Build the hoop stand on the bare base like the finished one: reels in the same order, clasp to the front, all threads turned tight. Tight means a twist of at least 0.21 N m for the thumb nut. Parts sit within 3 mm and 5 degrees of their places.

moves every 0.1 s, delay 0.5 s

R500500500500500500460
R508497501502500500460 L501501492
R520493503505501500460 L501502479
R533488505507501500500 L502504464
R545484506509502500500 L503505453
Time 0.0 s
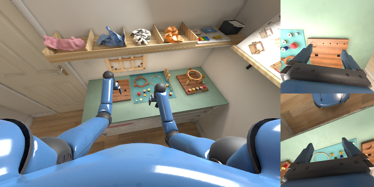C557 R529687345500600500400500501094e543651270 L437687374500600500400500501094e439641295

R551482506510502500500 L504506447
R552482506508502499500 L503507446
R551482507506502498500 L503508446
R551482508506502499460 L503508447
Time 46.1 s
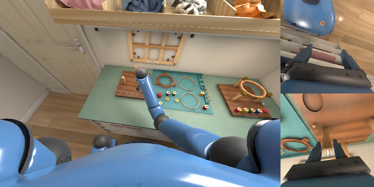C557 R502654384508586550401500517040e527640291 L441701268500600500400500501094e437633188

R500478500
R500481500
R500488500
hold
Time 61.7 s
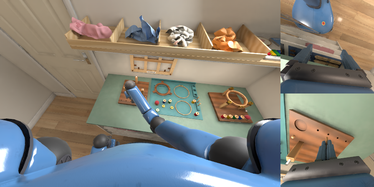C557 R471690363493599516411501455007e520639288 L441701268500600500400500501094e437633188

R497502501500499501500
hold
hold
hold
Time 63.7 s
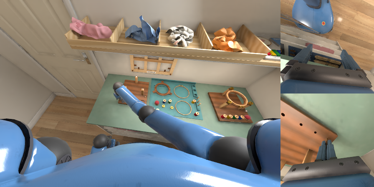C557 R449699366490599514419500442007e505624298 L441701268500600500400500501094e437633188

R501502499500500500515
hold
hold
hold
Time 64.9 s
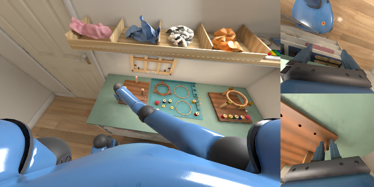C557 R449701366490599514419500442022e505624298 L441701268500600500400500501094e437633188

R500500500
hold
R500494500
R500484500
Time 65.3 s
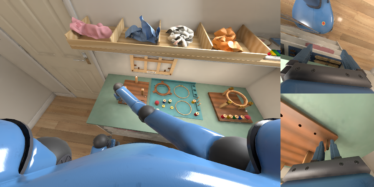C557 R449700366490599514419500442022e505624298 L441701268500600500400500501094e437633188

R505478500500501500500
R515478499500503500500
R529482497499505499500
R543487496499508499500
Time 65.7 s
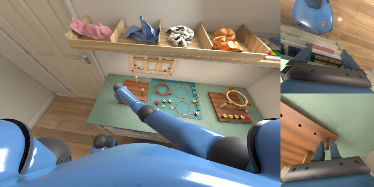C557 R449700366490599514419500442022e504624298 L441701268500600500400500501094e437633188

R551491496499510499500
R553493496499511499500
R553493496498511499500
R553494496498510499500
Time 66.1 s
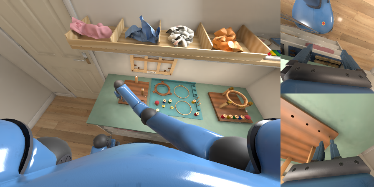C557 R453691366490599514417500444022e508628296 L441701268500600500400500501094e437633188

R553495496498510499500
R553495496499511499500
R554495496499511499500
R554496496498511499500
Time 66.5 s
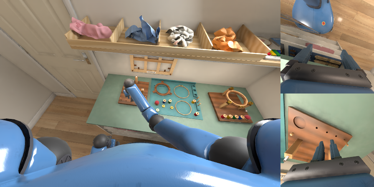C557 R475687364494599514410500457022e519638289 L441701268500600500400500501094e437633188

R553496496498511499500
R553496496498510499500
R553497496498510499500
R553498496499511500500
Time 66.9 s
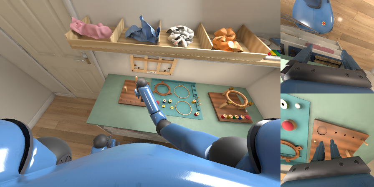C557 R498684362496599513404500472022e531644284 L441701268500600500400500501094e437633188

R553499496499511500500
R552499496498510499500
R552500496499510499500
R553500496500511500500
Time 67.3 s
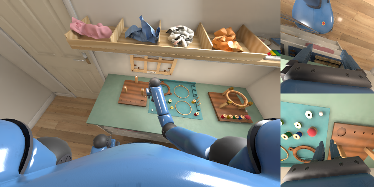C557 R522682360499599510401500488022e539648280 L441701268500600500400500501094e437633188

R553500496499511500500
R552501496499511499500
R552502496498510499500
R552503496498510500500
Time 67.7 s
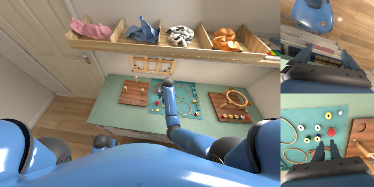C557 R545682358500600509400500504022e546649277 L441701268500600500400500501094e437633188

R552503496498511500500
R552504496498511500500
R552504496498510500500
R552504496499510500500
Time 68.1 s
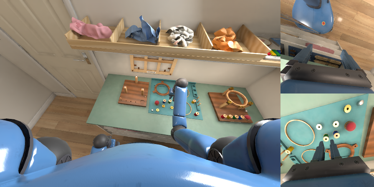C557 R568682355501600507402500521022e553649276 L441701268500600500400500501094e437633188

R552505496499510500500
R552505496499511500500
R550505496499511500500
R549505496499510500500
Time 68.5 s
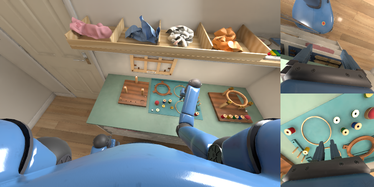C557 R592684353501600504407500536022e561647279 L441701268500600500400500501094e437633188

R545506496499509500500
R538506497499507500500
R527505498500505500500
R514504499500503500500
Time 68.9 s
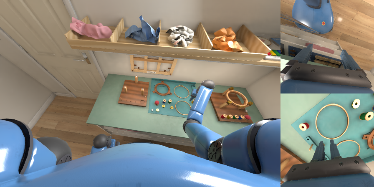C557 R615686351501600502414500551022e571643283 L441701268500600500400500501094e437633188

R506503499
hold
hold
hold
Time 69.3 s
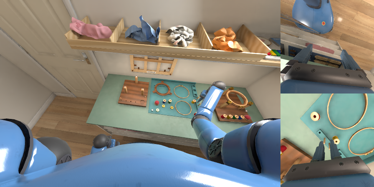C557 R633689349500600500421500561022e581637287 L441701268500600500400500501094e437633188

hold
hold
R500508501
R500516501
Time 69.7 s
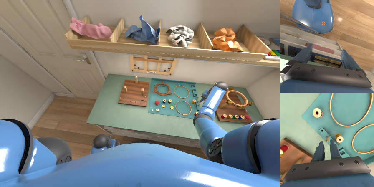C557 R636690349500600500422500562022e584636288 L441701268500600500400500501094e437633188

R500519500
R500518500
R500515500
R500510500
R499505500
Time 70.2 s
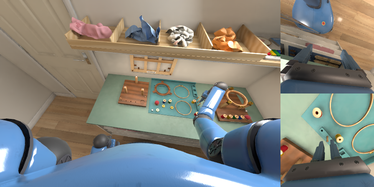C557 R636692349500600500422500562022e584636288 L441701268500600500400500501094e437633188

hold
R500500500
hold
R500500500500501500478
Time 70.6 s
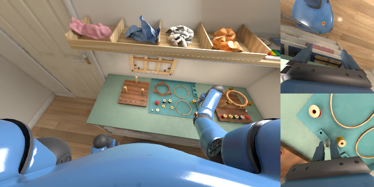C557 R636700349500600500422500562022e584636288 L441701268500600500400500501094e437633188

hold
hold
hold
hold
hold
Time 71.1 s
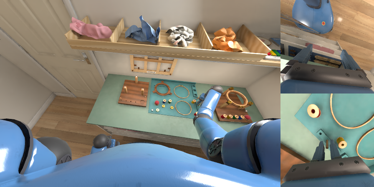C557 R636701349500600500422500562022e584636289 L441701268500600500400500501094e437633188

hold
hold
R500489500
R496479500500499500500
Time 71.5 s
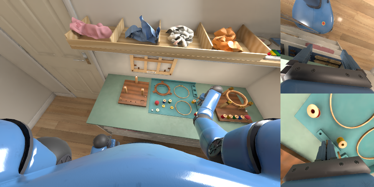C557 R636701349500600500422500563007e584636289 L441701268500600500400500501094e437633188

R480478501500495500500
R462483502500492500500
R451488503500490500500
R446491504499489500500
R445492504499488500500
R446493504500488501500
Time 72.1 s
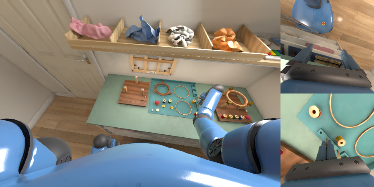C557 R635697349500600500422500562007e583636288 L441701268500600500400500501094e437633188

R446494503500489501500
R446494504500489501500
R446495504500488500500
R445495504500488500500
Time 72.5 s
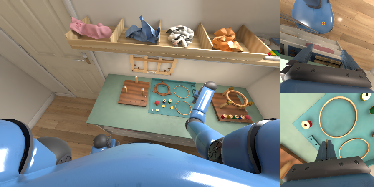C557 R616691351501600500414500550007e573643284 L441701268500600500400500501094e437633188

R446496504501488500500
R446496505502488501500
R446498504502489501500
R446498504502489501500
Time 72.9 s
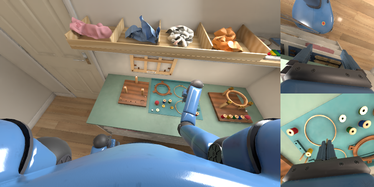C557 R591688353500600500406500534007e562647281 L441701268500600500400500501094e437633188

R446498504501488500500
R445499504499488500500
R445501504498489501500
R446501504498489501500
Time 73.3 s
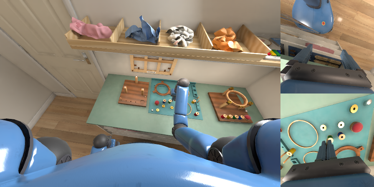C557 R567686355501600502401500516007e554649278 L441701268500600500400500501094e437633188

R446502504498488500500
R446502504499488500500
R446503503499489501500
R446503504500489501500
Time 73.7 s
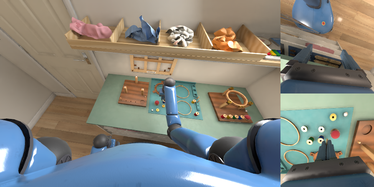C557 R543685357501600503400501499007e546648279 L441701268500600500400500501094e437633188

R446504504500488500500
R446505504500488500500
R446505504500488501500
R447505504500489501500
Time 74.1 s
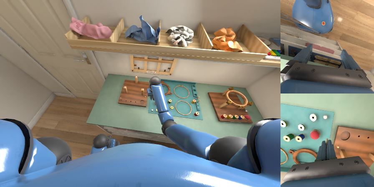C557 R519686359501600500402501481007e538646284 L441701268500600500400500501094e437633188

R448506504500489501500
R450506504501489501500
R456506503501491501500
R464506502500493501500
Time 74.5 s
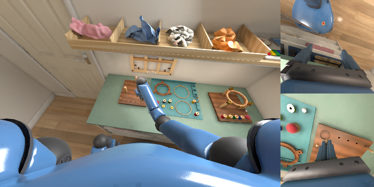C557 R495688361501600500407501464007e528641290 L441701268500600500400500501094e437633188

R478505502500495500500
R489504501500497500500
hold
R500500500
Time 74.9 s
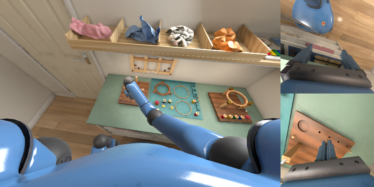C557 R472691363500600500414500448007e515632296 L441701268500600500400500501094e437633188

hold
hold
hold
R500501501
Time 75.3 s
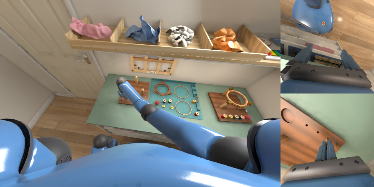C557 R461694364500600499419500442007e508624300 L441701268500600500400500501094e437633188

R500503501
R500504500
R500505500
R500505500
R500505500
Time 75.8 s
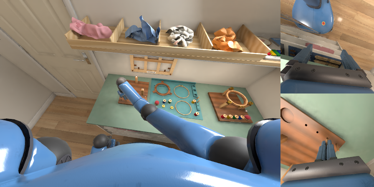C557 R461694364500600499419500442007e508624301 L441701268500600500400500501094e437633188

R500505500
R500505500
R500505500
R500505500
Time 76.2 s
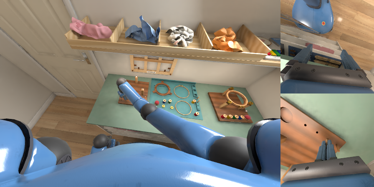C557 R461695364500600499419500442007e507624301 L441701268500600500400500501094e437633188

R500505500
R500504500
R500503500
hold
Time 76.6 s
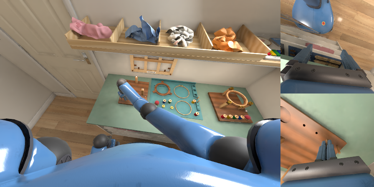C557 R461698364500600499419500442007e507623302 L441701268500600500400500501094e437633188

hold
hold
R500502500500500500515
hold
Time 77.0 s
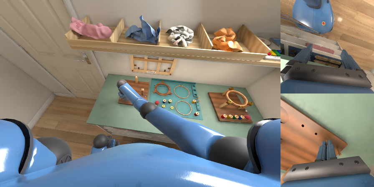C557 R461700364500600499419500442007e507622302 L441701268500600500400500501094e437633188

hold
hold
hold
hold
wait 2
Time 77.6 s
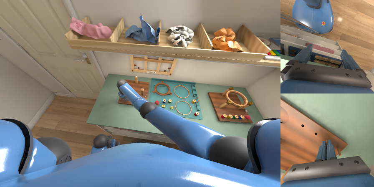C557 R461700365500600500419500442008e506622303 L441701268500600500400500501094e437633189

hold
hold
R500489500
R502479500
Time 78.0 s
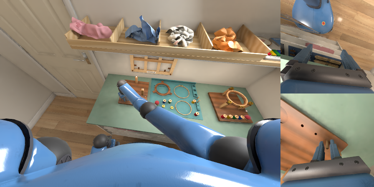C557 R461701364500600499419500442022e507622302 L441701268500600500400500501094e437633188

R509474499500503500500
R519474499500507500500
R534480499500512500500
R547488499500515500500
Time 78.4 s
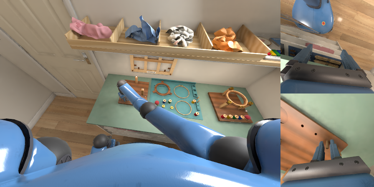C557 R461700364500600499419500442022e507622302 L441701268500600500400500501094e437633188

R554494499500518500500
R554498499500519500500
R554500499499518499500
R553501499499518499500
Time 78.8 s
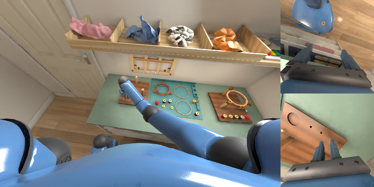C557 R467689364500600500415500448022e511628299 L441701268500600500400500501094e437633188

R553501499500518500500
R553501498500518500500
R553501498500518499500
R553501498500518499500
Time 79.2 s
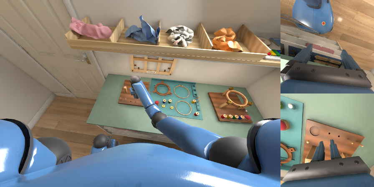C557 R489686363499600500404499472022e523638293 L441701268500600500400500501094e437633188

R553500499500518500500
R553501499500518500500
R552501499500518499500
R553500499500518499500
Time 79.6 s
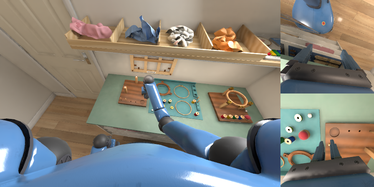C557 R513687362499600500400499499022e535643288 L441701268500600500400500501094e437633188

R553500499500518499500
R553501499500518500500
R553501499500517500500
R553500499500517499500
